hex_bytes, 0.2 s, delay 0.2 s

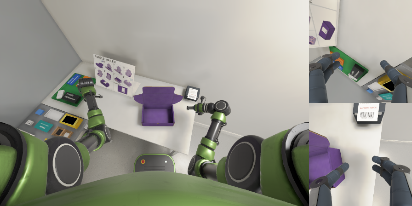R 291 753 374, -11 93 36, 98 16 -11, 54, tips 0 -36 145, 12 35 147, -12 35 147. L -500 762 481, -31 85 42, -4 43 -90, 95, tips 0 57 145, 12 -56 146, -12 -56 146. Base. Head 0 60. Camera 906, 0 87 50, 100 0 0

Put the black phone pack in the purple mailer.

80080080080080080091B8008008008008008008008008006B78F087B69782B9053D9800800800800800800800800800800800800800800
